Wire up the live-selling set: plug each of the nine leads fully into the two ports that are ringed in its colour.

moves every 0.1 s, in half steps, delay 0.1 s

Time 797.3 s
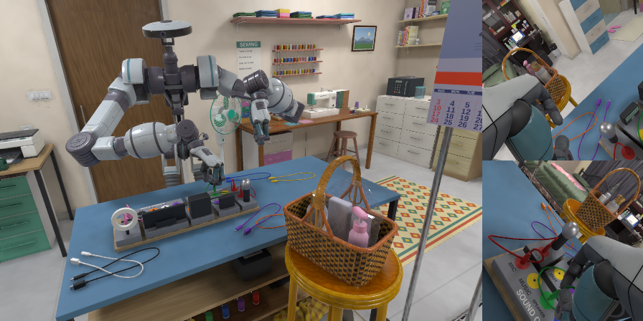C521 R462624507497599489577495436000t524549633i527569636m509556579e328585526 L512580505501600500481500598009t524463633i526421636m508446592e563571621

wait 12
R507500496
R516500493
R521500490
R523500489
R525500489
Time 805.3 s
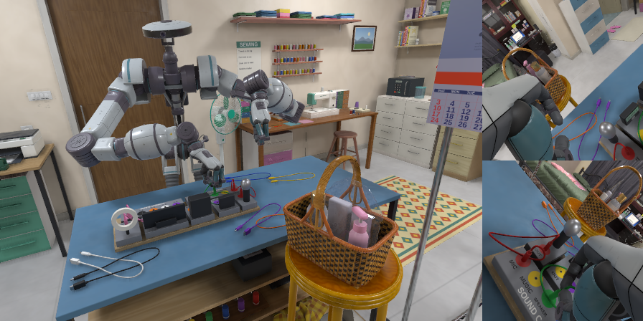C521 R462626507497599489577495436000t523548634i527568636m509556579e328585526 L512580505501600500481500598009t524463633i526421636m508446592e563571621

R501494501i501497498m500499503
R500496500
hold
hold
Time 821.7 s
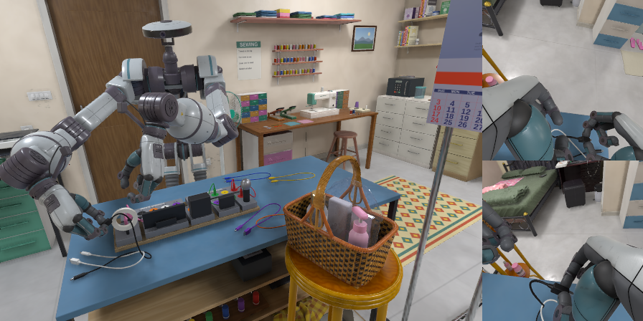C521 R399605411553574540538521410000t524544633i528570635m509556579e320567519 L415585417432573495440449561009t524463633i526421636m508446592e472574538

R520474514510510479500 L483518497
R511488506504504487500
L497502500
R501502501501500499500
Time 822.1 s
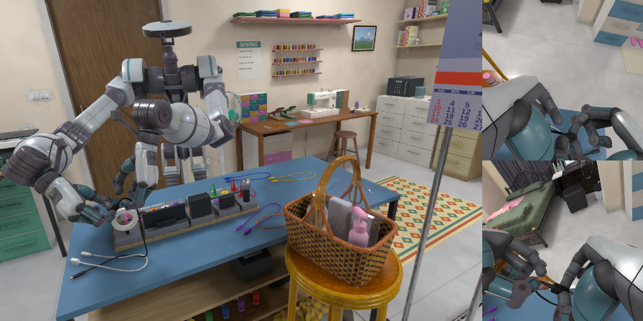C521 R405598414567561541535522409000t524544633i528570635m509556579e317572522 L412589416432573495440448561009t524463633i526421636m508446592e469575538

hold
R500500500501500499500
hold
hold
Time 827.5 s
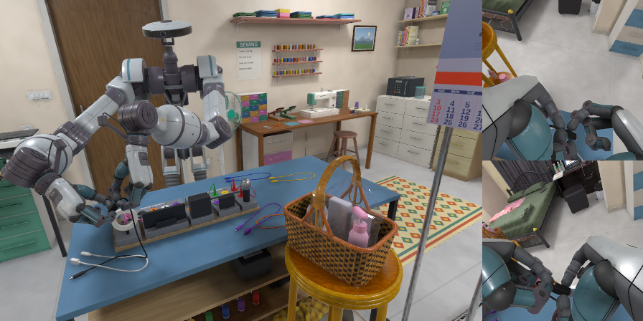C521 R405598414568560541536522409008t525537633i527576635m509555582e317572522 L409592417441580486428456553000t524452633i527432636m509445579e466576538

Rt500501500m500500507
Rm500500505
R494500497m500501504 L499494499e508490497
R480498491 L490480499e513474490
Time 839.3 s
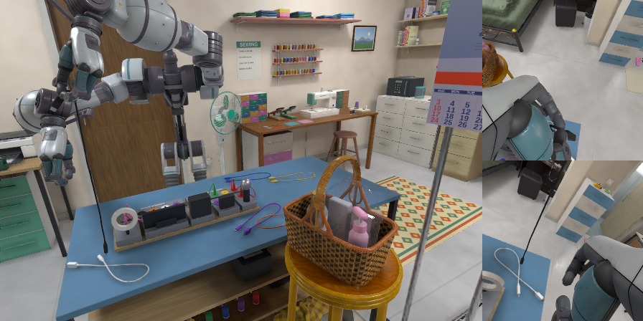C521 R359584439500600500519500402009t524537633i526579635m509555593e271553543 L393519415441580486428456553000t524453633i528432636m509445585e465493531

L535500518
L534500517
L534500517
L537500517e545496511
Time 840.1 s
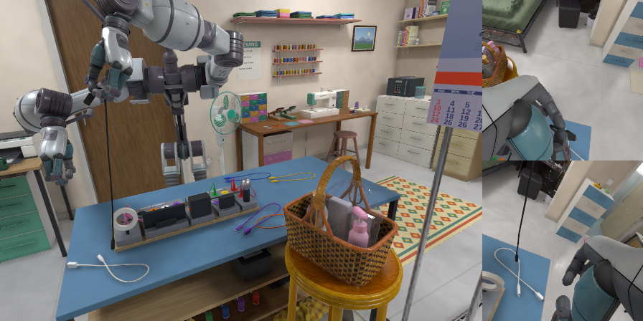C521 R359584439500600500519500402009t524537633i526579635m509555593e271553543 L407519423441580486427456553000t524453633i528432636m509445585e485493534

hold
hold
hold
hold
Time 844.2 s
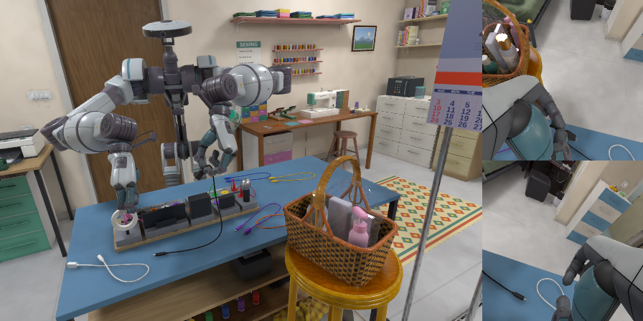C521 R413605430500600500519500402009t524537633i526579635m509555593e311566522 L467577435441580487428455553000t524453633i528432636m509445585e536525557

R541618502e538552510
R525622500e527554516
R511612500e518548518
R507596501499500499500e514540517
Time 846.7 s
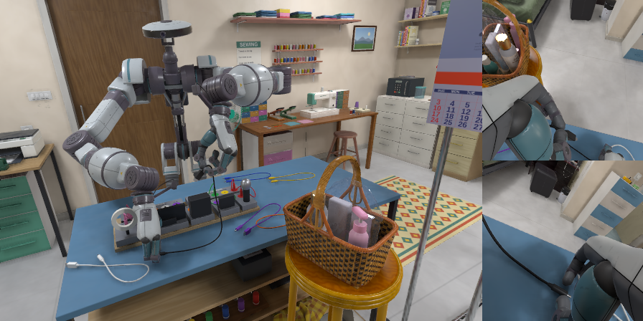C521 R423645427500600500520500402009t524537633i526579635m509555593e327582525 L467578435441580487428455553000t524453633i528432636m509445585e536525557

R500512500
R500500500
hold
hold
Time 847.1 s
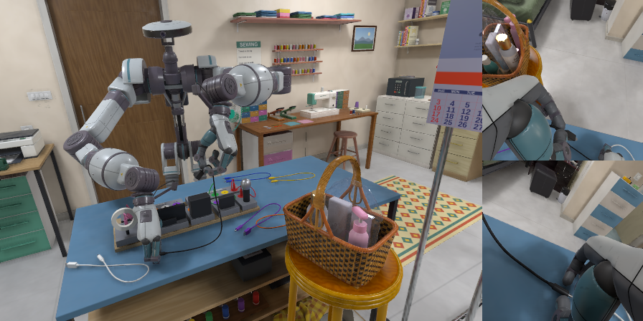C521 R423646427500600500520500402009t524537633i526579635m509555593e327583525 L467578435441580487428455553000t524453633i528432636m509445585e536525557

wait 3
Rt500501501i500499501
Rt500504500i501496500
hold
Rt500504500i501495500
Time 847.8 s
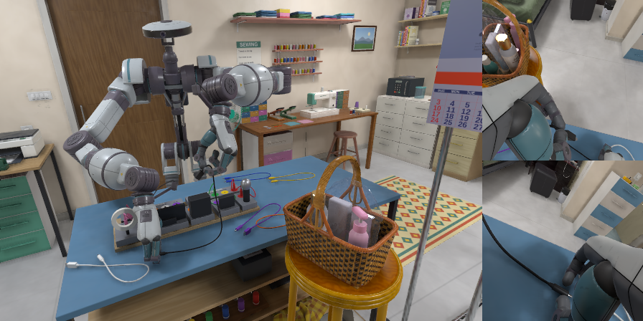C521 R423646426500600500520500402007t524538633i527577635m509555593e327583525 L467577435441580487428455553000t524453633i528432636m509445585e536525557

Rt500503500i500496500
Rt500503500i500496500
Rt500503500i500496500
Rt499503500i500496500
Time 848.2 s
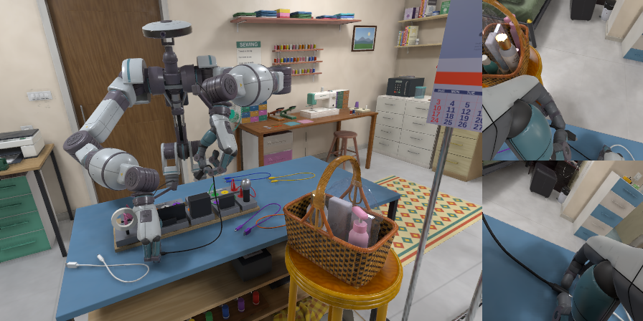C521 R423646426500600500520500402000t524542633i527572635m509555593e327583525 L467578435441580487428455553000t524453633i528432636m509445585e536525557

Rt500499500i499500500
R500502500t500501499i500499499m500500499
Rt501502498i501498498m500499496
Rt501504498i501497499
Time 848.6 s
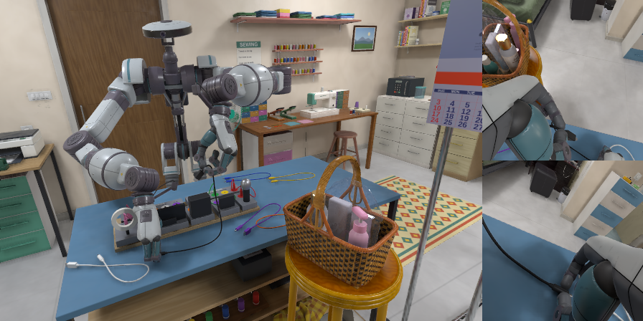C521 R423646426500600500520500402000t524543633i527570635m509555593e327583525 L467577435441580487428455553000t524453633i528432636m509445585e536525557

R500502500m500500496
Rt500503499m500500496
R500504500m500500496
Rm500500496
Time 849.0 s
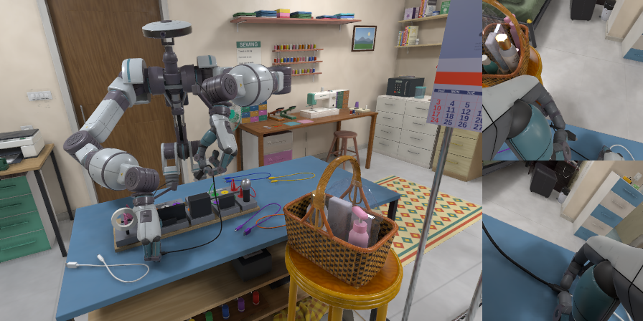C521 R423646426500600500520500402000t524544633i528569635m509554587e327583525 L467577435441580487428455553000t524453633i528432636m509445585e536525557

Rm500500496
hold
Rm500501497
hold
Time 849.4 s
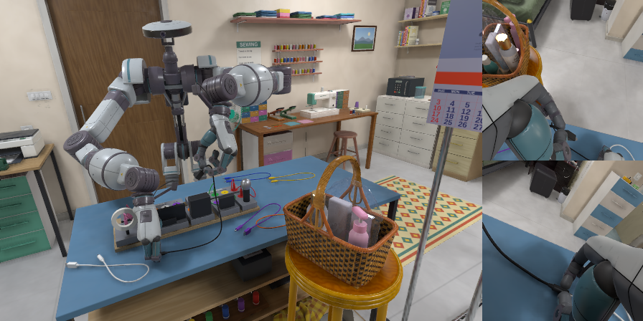C521 R423646426500600500520500402000t524544633i528569635m509554582e327583525 L467578435441580487428455553000t524453633i528432636m509445585e536525557

R501502501
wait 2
R500504500
hold
R500502500
hold
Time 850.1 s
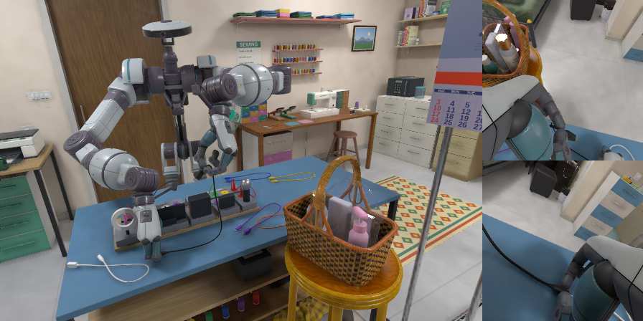C521 R423646427500600500520500402000t524544633i528569635m509555581e327583525 L467577435441580487428455553000t524453633i528432636m509445585e536525557

hold
R500484500t501505498i500496498
R499462501t501506498i500495498m500500499
R496428501
R494404503501502499500
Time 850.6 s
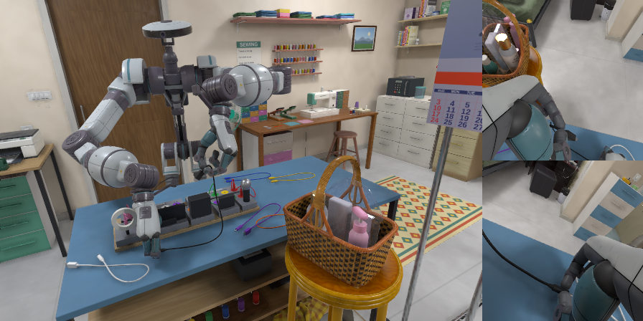C521 R423641427500600500520500402000t524545633i527569635m509555580e326582525 L467578435441580487428455553000t524453633i528432636m509445585e536525557

R490382504504506490500i501494497m500500499e472456486
R484374507507508484500e465454487
R480368506510510482500e463456489
R482368507511510480500e470460490 L497498500
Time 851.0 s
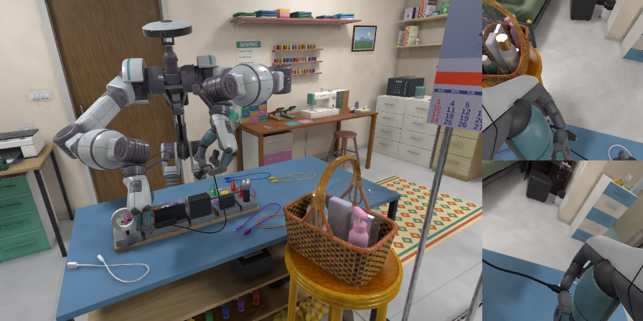C521 R421615428509600503515502401000t524545633i527569635m509555579e319573522 L467577435441580487428455553000t524453633i528432636m509445585e536525557

R483368506511510480500e473460490 L492484503501508496500
R480366506509510480500e476458493 L480464508501518493500
R480368508509510480500e479460493 L460446520501532487500
R476368510509510480500e477460494 L438434531501542482500
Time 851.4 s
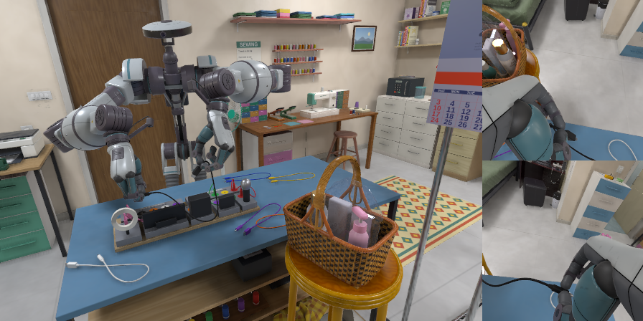C521 R418591429522597508509506401000t524545633i527569635m509555579e314567521 L464573436443582492431457558000t524453633i528432636m509445585e535523556

R460380520509512480500e462468501 L411446546501552479500
R439396532507512479500e439478515 L390468556501558476500
R412428548507510479500e411496538 L378486565499560476500
R392456559507510479500e392506559 L374490566494560477500
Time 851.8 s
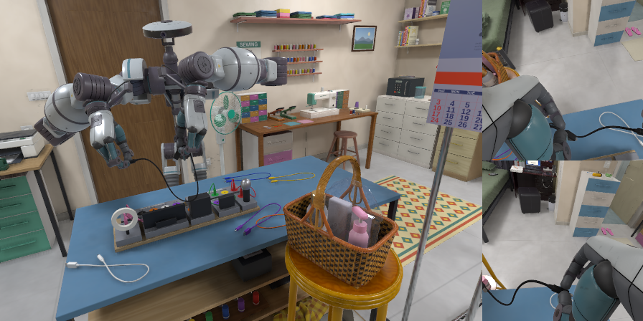C521 R407566436538592510501510401000t524545633i527569635m509555579e302560524 L443564448459590513454468583000t524453633i528432636m509445585e528515551

R381484568507510479500e380516578 L375498568492560477500
R381496570507510479500e377516589 L377502569490560479500
R381504570507510479500e377510600 L381522568489560480500
R381506568506510477500 L391546563487560482500
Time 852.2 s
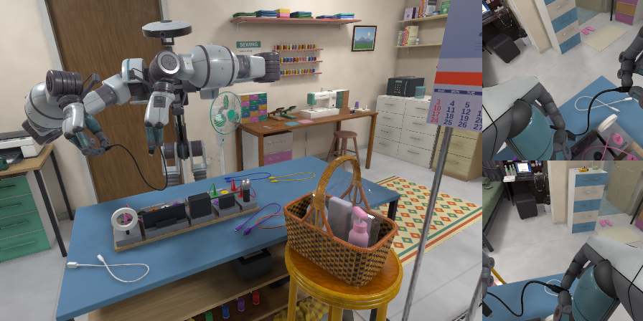C521 R387564448550586510496513401000t524545633i527569635m509555579e283562536 L422564461479596519484477596000t524453633i528432636m509445585e522512547

R382514566506510477500 L409580554484560482500
R385526566506510477500 L429604542483558486500e480544483
R399546561506510480500 L449614531483556489500e492552491
R414562552503508480500 L460612525480554491500e497556497
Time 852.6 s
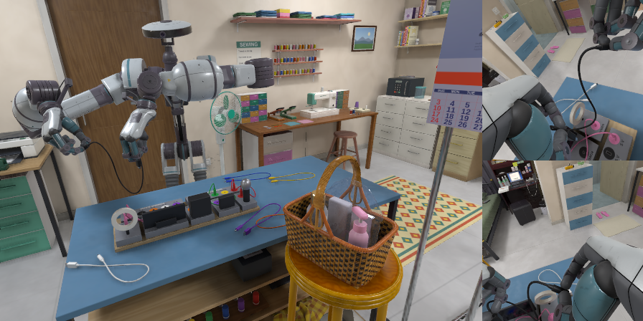C521 R362568462565576507490518402000t524545633i527569635m509555579e254560566 L404585471500599511527489596000t524453633i528432636m509445585e515519542

R428584544503508480500e422438614 L466614523480554494500e500562500
R435602537503510480500e436432600 L469624525480552494500e501568501
R443606531503510480500 L475618520486540497500e499568501
R452594525501508482500 L480604511492520500500e493562501
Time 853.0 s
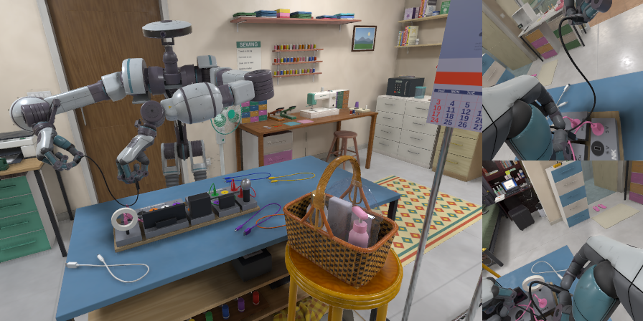C521 R350584470573568504487520403000t524545633i527569635m509555579e243551583 L399605475506600498556498583000t524453633i528432636m509445585e514528542

R463574520501506487500 L490584504e492552500
R477550514501506490500 L496558501
R489528508 L503530500
R496512504 L503512500
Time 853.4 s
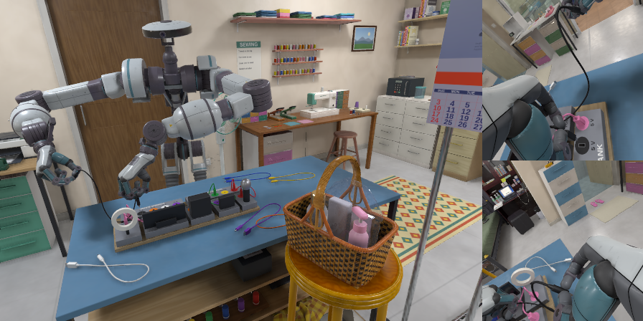C521 R343597473580561502485522404000t524545633i527569635m509555579e238543591 L396620476506600496560500580000t524453633i528432636m509445585e513539542

hold
L500500500
hold
L500502500500498500500
L501510501496492501500
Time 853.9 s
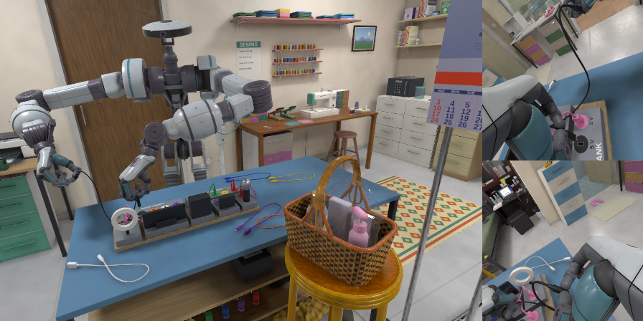C521 R343598473580561502485522404000t524545633i527569635m509555579e238543592 L397621476506600496560500580000t524453633i528432636m509445585e513540542

L501518504493488501500
L503520506493490501500
L501516504496494501500
L501510501
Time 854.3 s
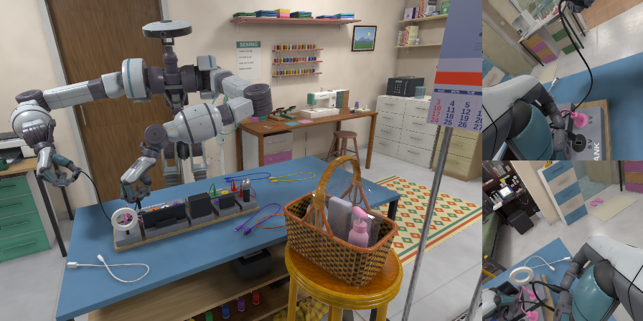C521 R343598473580561502485522404000t524545633i527569635m509555579e238543592 L397624476505600493555503583000t524453633i528432636m509445585e513544543

hold
hold
hold
L501504501
L501508501
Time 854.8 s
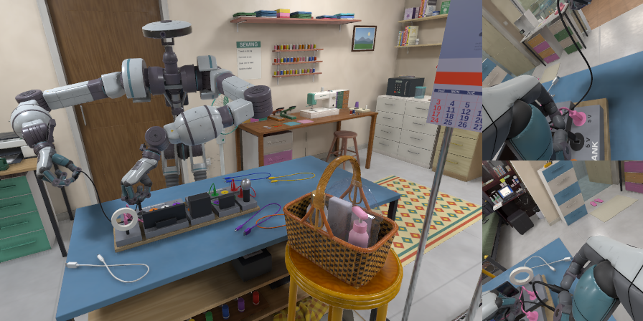C521 R343598473579561502485522404000t524545633i527569635m509555579e238543592 L397625477505600492554504584000t524453633i528432636m509445585e513546543

L501510501
L501510499e499500499
L501510499e499500499
L500508500e497502500
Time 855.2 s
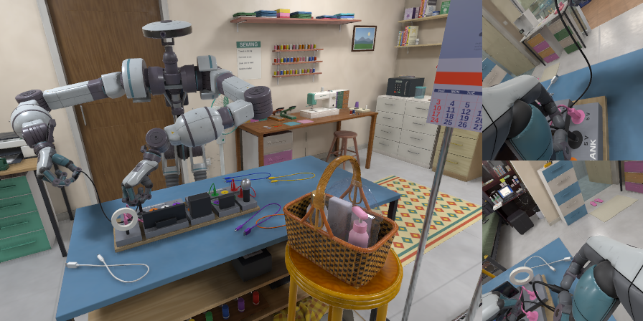C521 R343598473579561502485522404000t524545633i527569635m509555579e238543592 L397627477505600492554504584000t524453633i528432636m509445585e513546543

L499508501e499504501
Rt502505499 Lt501495498i501505497m500500499
Li501506497m500500498
Lt501494498m500500497
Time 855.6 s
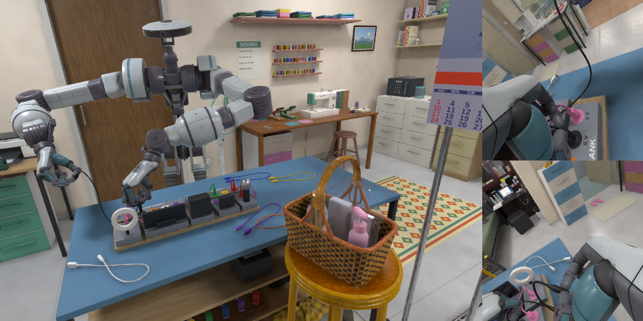C521 R343598474579561502485522404000t524545633i527569635m509555579e238543592 L397628477505600492554504584000t524453633i528432636m509445584e513546543

hold
Lt501493497i501507497m500499497
hold
hold
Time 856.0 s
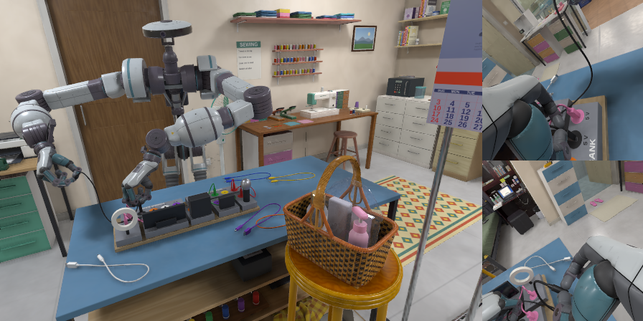C521 R343598474579561502485522404000t525545633i527569635m509555579e238543592 L397628477505600492554504584000t524453633i527432636m509445581e513546543

hold
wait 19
L500510500
L500514500
L500518500
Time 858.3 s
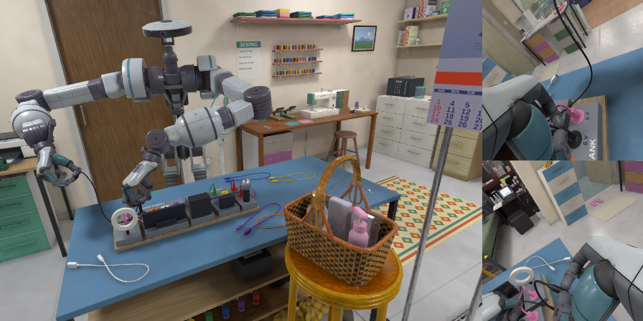C521 R343598474579561502485522404000t525545633i527569635m509555579e238543592 L397628476505600492554504584000t524453633i527432636m509444580e513546543

L501524501
L501528501
L501528501
L500532500
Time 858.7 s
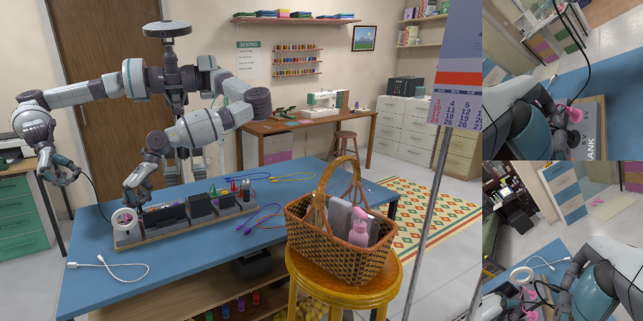C521 R343598474579561502485522404000t525545633i527569635m509555579e238543592 L397629477504600492554505584000t524453633i527432635m509444580e513548543

L503534500
L503528500
Rt500505498i501493496
L503520500
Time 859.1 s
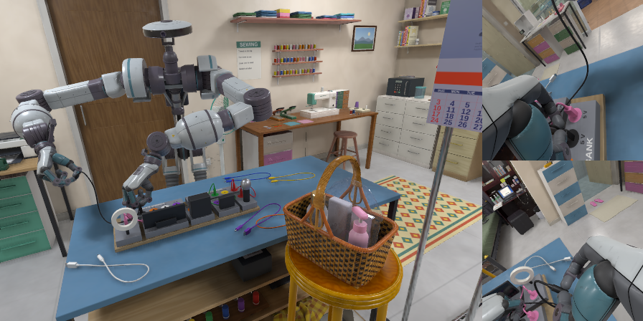C521 R343598474579561502485522404000t525545633i527569635m509555579e238543592 L397630477504600491554505584000t524454633i527432634m509444580e513549544

L503514500
R499500496 L503506500
L503502500
L500500500
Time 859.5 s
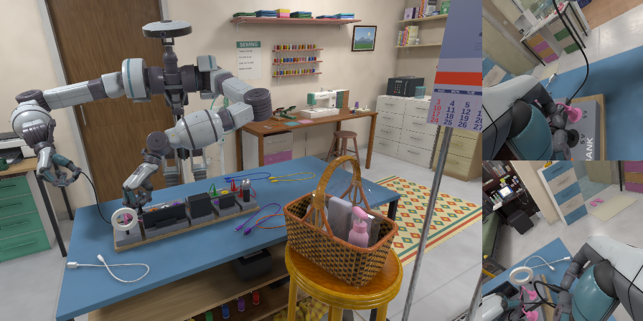C521 R343598474580561502485522404000t525545633i527569635m509555579e238543592 L397630477504600492554504584000t524453633i527432635m509444580e513549544

L500502500
hold
hold
hold
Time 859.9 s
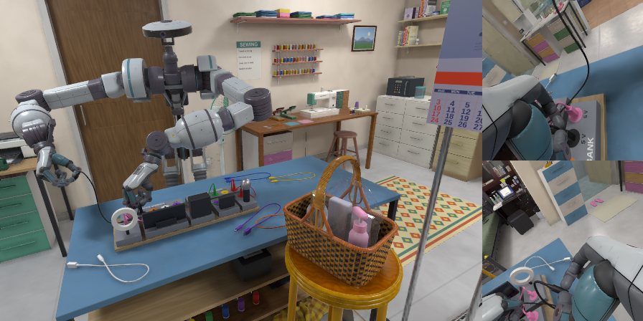C521 R343598473579561502485522404000t525545633i527569635m509555579e238542592 L397630477505600492554504584000t524453634i527432636m509444580e513548544

L500500500e500492497
L500496500
hold
hold
hold
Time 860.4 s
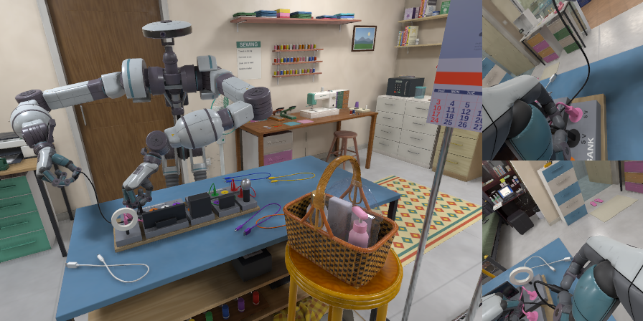C521 R343598473580561502485522404000t525545633i527569635m509555579e238542592 L397629477505600492554504584000t524453634i527432636m509444580e513547543

Lm500500499
hold
hold
hold
hold
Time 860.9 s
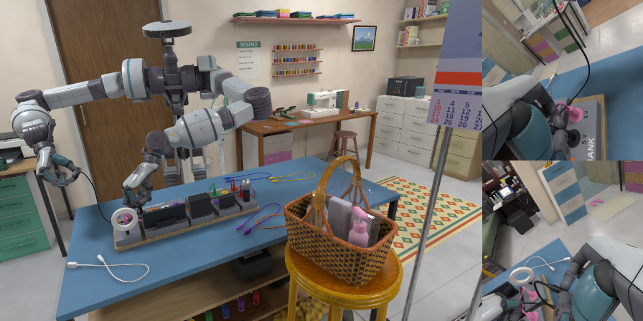C521 R343598473580561502485522404000t525545633i527569635m509555579e238542592 L397629476505600492554504584000t524453634i527432636m509444579e513547543

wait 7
Lt501493497i501506497
Lt501499498i500500498m500501505
Lt500506499i499492499m500502509
Lt501509499i499489499m500500508
Lt500509500i498489500m500499506
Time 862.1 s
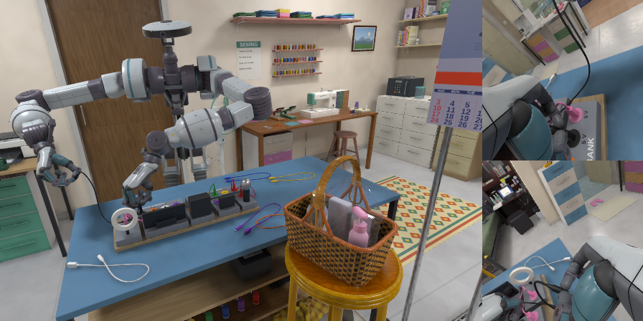C521 R343598473580561502485522404000t525545633i527569635m509555579e238543592 L397629477505600492554504584000t524456633i527428635m509446585e513547543

Li499494501m500500506
Lt500502501
hold
hold
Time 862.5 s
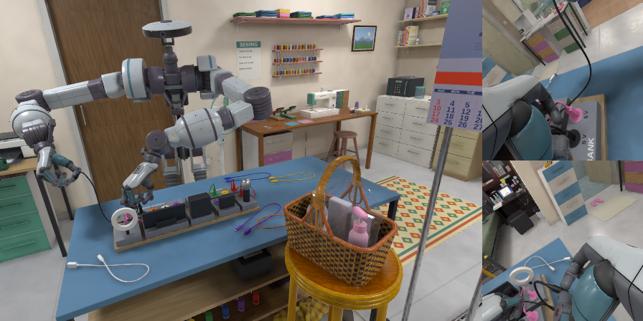C521 R343598473579561502485522404000t525545633i527569635m509555579e238543592 L397629477505600492554504584010t524463634i526420636m509446592e513547543

hold
L500494500
L500478500
L497456500
L489430500i500501500e497458492
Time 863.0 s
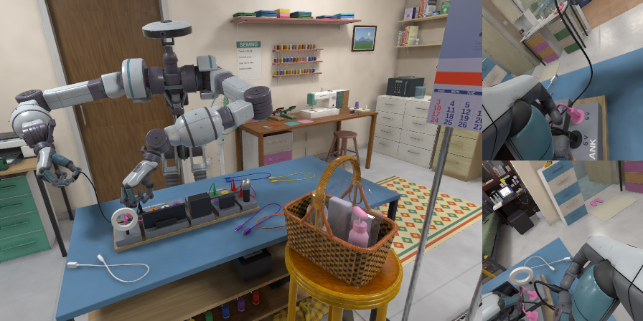C521 R343598473580561502485522404000t525545633i527569635m509555579e238543592 L397626476505600492554504584010t524463634i526420636m509446592e513546543

L476418496504496504500e489452486
L459418490517488514500e477460483
L448432487528480526500e473484484
L443440483535474535500
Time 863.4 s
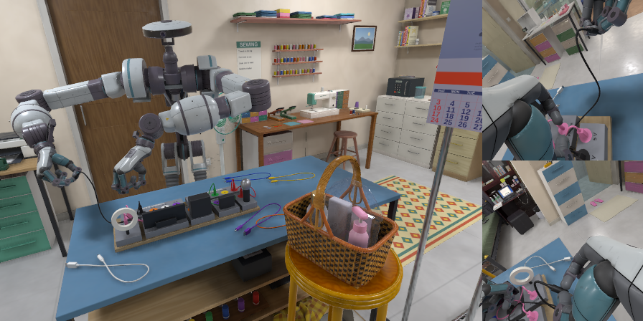C521 R343598474580561502485522404000t525545633i527569635m509555579e238543592 L391611476499600499549501587009t524463634i526421636m509446592e512538541

L446450483537472540500
L446454483537470543500
L445454484534470545500
L443456489531470548500e492544503
